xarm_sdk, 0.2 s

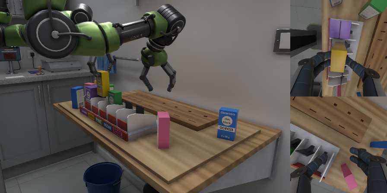R 441 -186 180, 31 6 -95, 54 -83 12, 55, tips 0 -37 146, 12 36 147, -12 36 147. L 343 69 210, 0 0 -100, 100 1 0, 29, tips 0 22 145, 12 -23 147, -12 -24 147. Base. Camera -68 -743 338, 60 76 -25, 78 -62 0
right.set_servo_cartesian([441.4, -186.4, 180.1, 172.6, -16.5, 35.0])
right.set_gripper_position(373)
right.move_thumb(0.0, -36.7, 145.6)
right.move_index(11.5, 35.9, 146.5)
right.move_middle(-11.5, 35.6, 146.6)
left.set_servo_cartesian([342.6, 69.1, 210.1, 180.0, -0.1, 90.6])
left.set_gripper_position(193)
left.move_thumb(0.0, 22.2, 145.1)
left.move_index(11.5, -23.3, 146.9)
left.move_middle(-11.5, -23.9, 146.5)
base.move(0.0, 0.0, 0.0)

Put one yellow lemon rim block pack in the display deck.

right.set_servo_cartesian([441.5, -186.5, 180.0, 172.6, -16.5, 35.0])
right.set_gripper_position(376)
right.move_thumb(0.0, -36.5, 145.3)
right.move_index(11.5, 36.1, 146.5)
right.move_middle(-11.5, 35.7, 146.6)
left.set_servo_cartesian([347.0, 69.7, 191.7, 181.1, -0.4, 90.6])
left.set_gripper_position(95)
left.move_thumb(0.0, 11.1, 141.8)
left.move_index(11.5, -13.5, 143.9)
left.move_middle(-11.5, -16.1, 144.7)
base.move(0.0, -0.1, 0.0)
